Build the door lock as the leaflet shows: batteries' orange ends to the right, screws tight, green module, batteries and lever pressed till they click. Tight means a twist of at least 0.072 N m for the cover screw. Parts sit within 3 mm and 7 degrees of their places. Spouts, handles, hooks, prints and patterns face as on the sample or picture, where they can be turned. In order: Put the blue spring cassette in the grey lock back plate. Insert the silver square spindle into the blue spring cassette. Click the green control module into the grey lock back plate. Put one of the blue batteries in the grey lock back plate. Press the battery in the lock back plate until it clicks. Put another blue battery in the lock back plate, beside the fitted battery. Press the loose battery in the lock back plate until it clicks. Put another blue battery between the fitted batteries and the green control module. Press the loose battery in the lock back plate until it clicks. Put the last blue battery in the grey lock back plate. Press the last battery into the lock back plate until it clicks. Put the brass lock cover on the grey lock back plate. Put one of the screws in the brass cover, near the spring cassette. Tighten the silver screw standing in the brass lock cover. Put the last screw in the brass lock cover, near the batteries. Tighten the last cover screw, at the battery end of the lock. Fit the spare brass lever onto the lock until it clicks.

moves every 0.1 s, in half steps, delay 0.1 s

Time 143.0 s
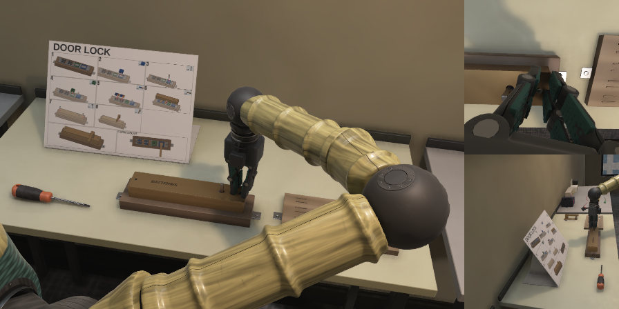C538 R513707484501600502596500471016e563618378

R489500501500410500500e508520503
R491500500500428500484e505512502
R495498498500460500500e501506502
R499500498500494500500
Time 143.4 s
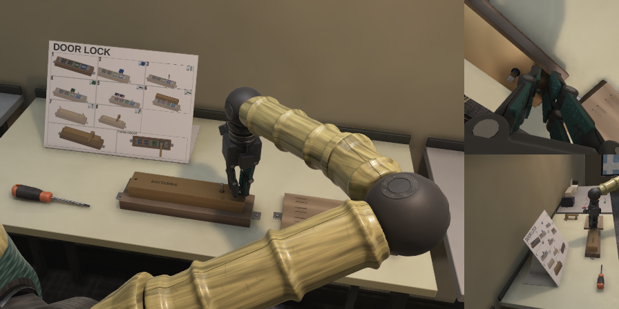C538 R512707484499600502595500531009e565622378

R502500499500528500500
R504500500500558500500e496490500
R506500499500584500500
R508500498500598500500e493482499
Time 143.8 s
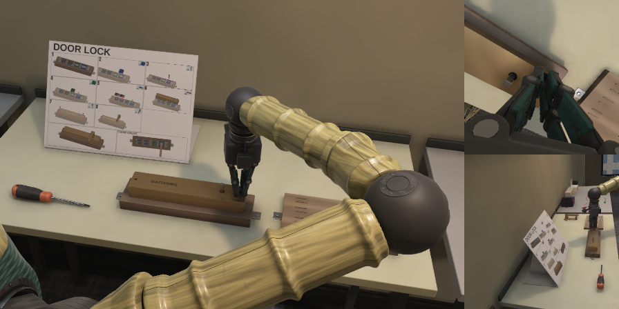C538 R513707484500600502600500503007e564621378

R509500496500604500500e494482496
R508500494500606500500e491478495
R507500492500604500500e491478495
R506500490500604500500e489478496
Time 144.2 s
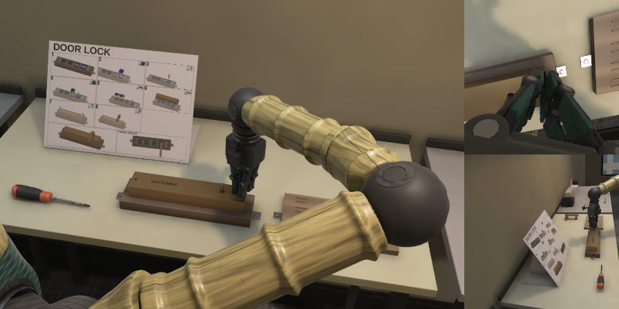C538 R515707484501600501572500431007e563617378

R504500489500604500500e488476495
R501500488500604500500e488474497
R499500489500604500500e486472498
R497500488500604500500e484470499
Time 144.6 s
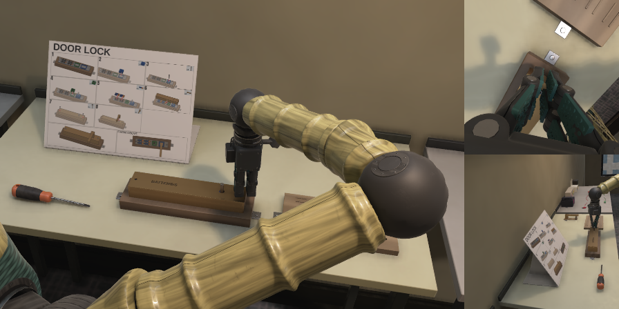C538 R515707482501600500501500400007e560612377

R497500488500602500500e482470500
R496500491500588500500e483472502
R495500494500570500510e485476501
R497500495500540500508e491484500
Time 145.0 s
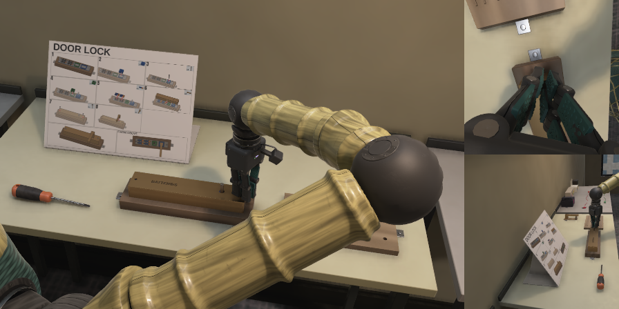C538 R515707480501600499435500424007e557605377

R498498496500514500500
hold
hold
hold
hold
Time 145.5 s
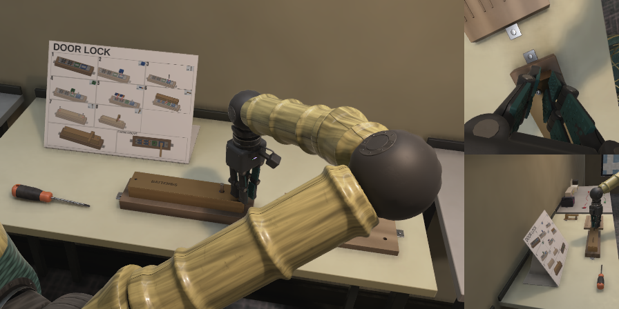C538 R515707479501600499426500432015e556603376

R502498504499470498500e507512501
R503498505499438498500
R504500507500418500500e517528498
R502500508500406500500e520534499
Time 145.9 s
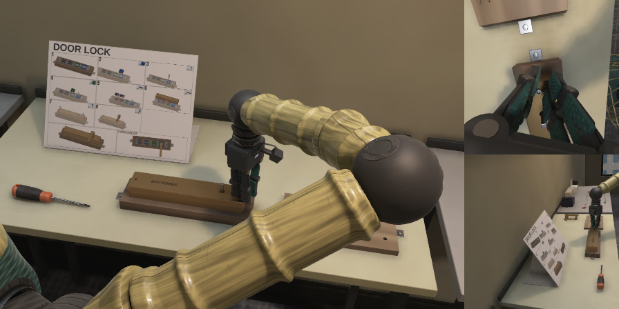C538 R515706480502600499451500413015e557605377

R501500511500400500500e515532504
R499500512498398501500e514530502
R498500510499398498500e513528505
R495500509499400498500e512524505
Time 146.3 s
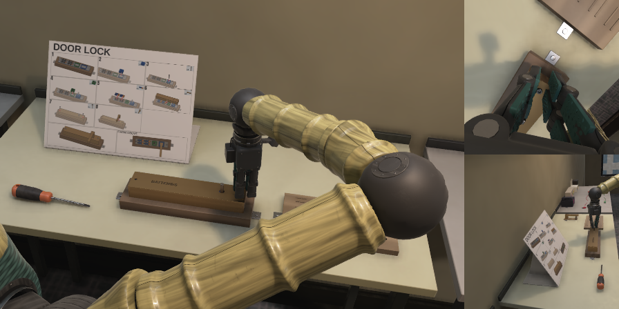C538 R515707482501600500525500403015e560612377

R493500508500400500500e511522504
R493500508500400500500e510522502
R492498506500400500500e508520503
R490500503498398501500e507520505
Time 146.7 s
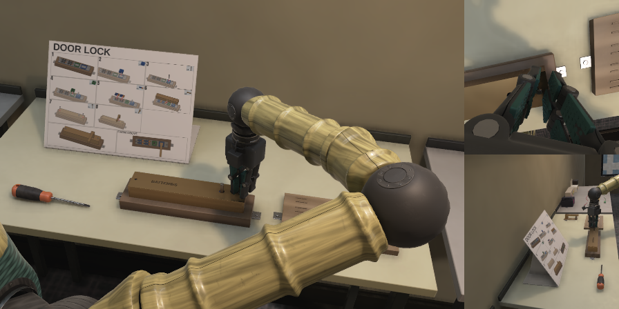C538 R514707484501600502585500448015e563617378

R487500502500398500500e508520503
R489500501500406500500e508520503
R490500498499420498500e506516504
R493500499500444500484
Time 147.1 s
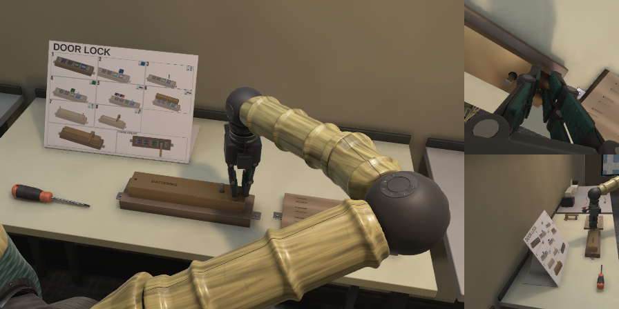C538 R512707484500600502598500518015e565622378

hold
R500500500500512500500
R503500501500544500500
R505500502500570500500e496490500
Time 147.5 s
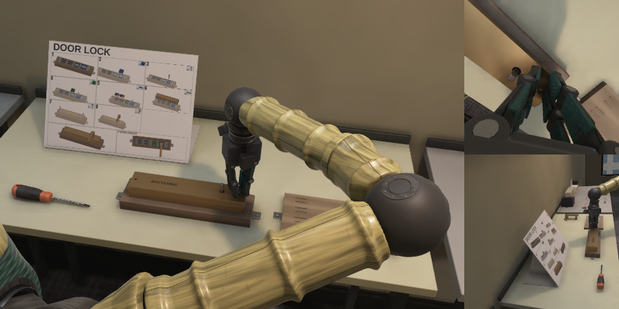C538 R512707484499600502597500526015e565623378

R509500500500590500500
R508498498500598500500e492482497
R509498496500600500500e492482497
R508498494502600499500e491480495
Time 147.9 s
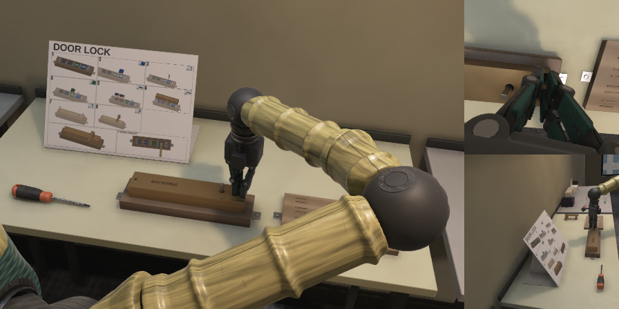C538 R514707484500600501591500459007e564619378

R507498492502602499500e491478495
R505498491500600500500e489476496
R505498491500600500500e488474497
R502498490500600500500e488476497
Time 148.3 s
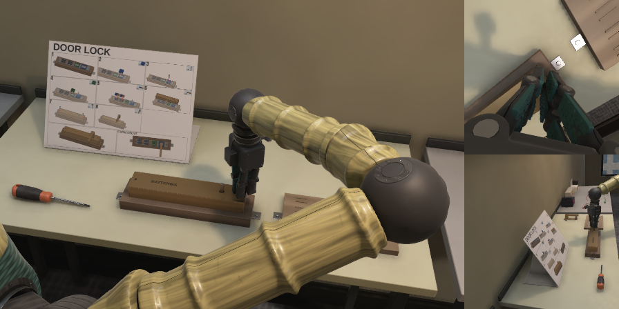C538 R515707483501600501537500407007e562615377

R501498488500602500500e488474497
R499498489500602500500e484470499
R497498490500598500500e482468500
R496498491499588498500e483472502
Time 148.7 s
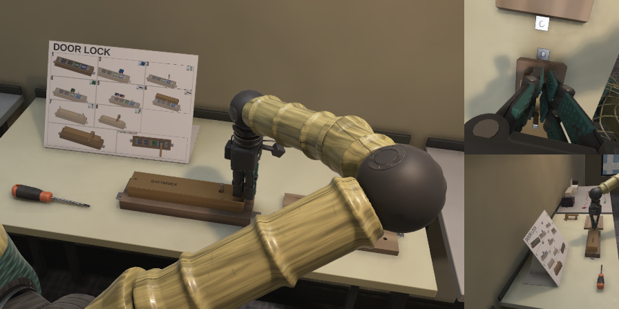C538 R515707481501600499462500407007e559609377

R496498493499572498510e485476501
R497498495499542498508
R498498496
hold
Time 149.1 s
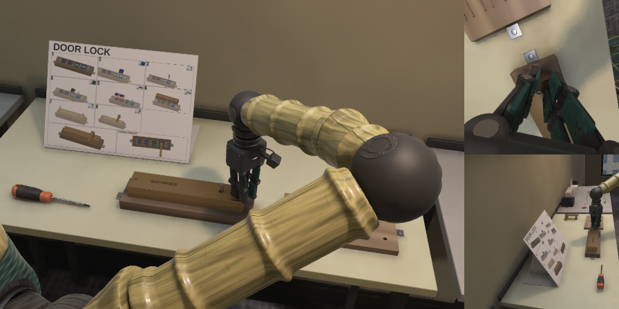C538 R515707479501600499426500432015e556604376

hold
hold
hold
R502498504500468500500
R503498505500436500500e514522497
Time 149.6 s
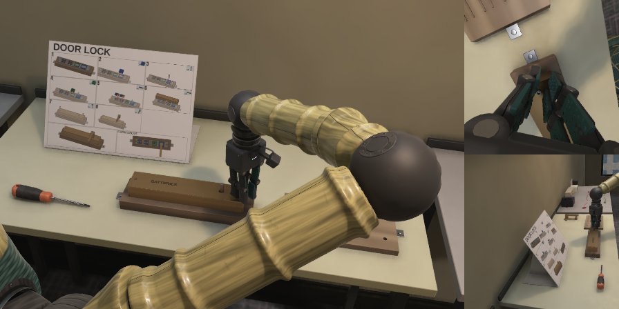C538 R515707479501600498429500430015e556604377

R504498507500416500500
R503500510500404500500e518532500
R501500511500400500500e519534502
R498500510500400500500e515530504
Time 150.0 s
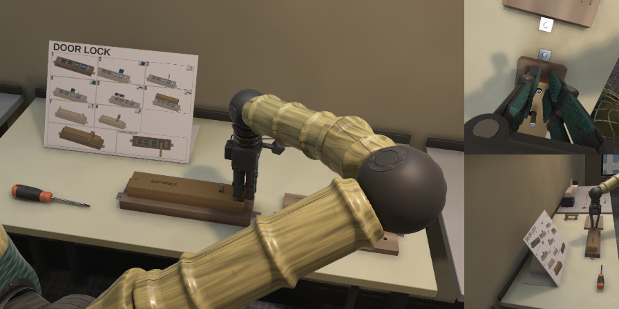C538 R515706481502600500488500401015e559609376

R497500508499398498500e513528505
R495500509499398498500
R494500510500398500500e509522505
R490500507500398500500e511524504
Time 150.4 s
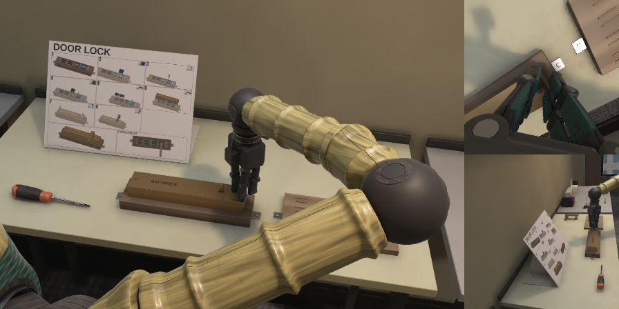C538 R515706483502600501561500421015e562615377

R491500504500400500500e509522505
R490500503497400499500e509520505
R488500503499398498500e508520503
R489500501500404500500e507518501
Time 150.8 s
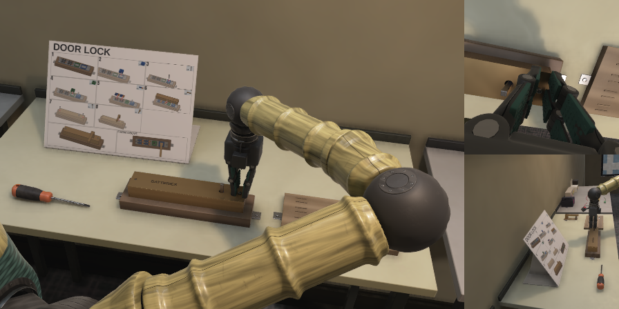C538 R513707484501600502599500486015e564620378

R490500498498416501500e508516498
R493500499500440500484
R497502499500474500500
R500500500500512500500
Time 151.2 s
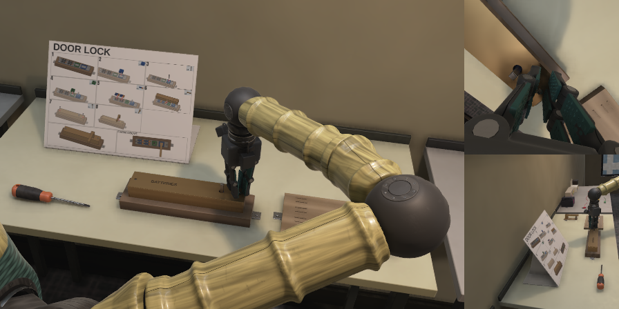C538 R511707484499600502592500539011e565623379

R503500501500548500500
R505500502500574500500e496488497
R509500500500592500500
R508500498500600500500e494482496
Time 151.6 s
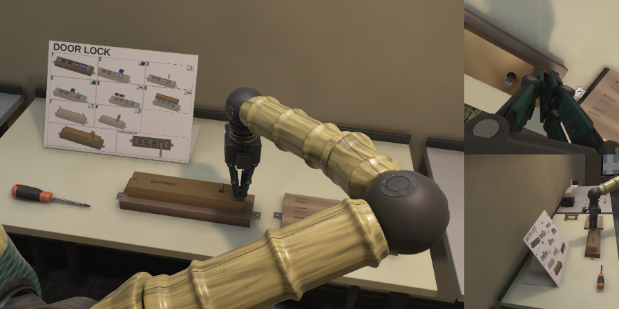C538 R513707484500600502600500499008e565622379

R509500496502600499500e495484494
R508500494502600499500e493482495
R507500492500602500500e491478495
R505500491500602500500e489478496
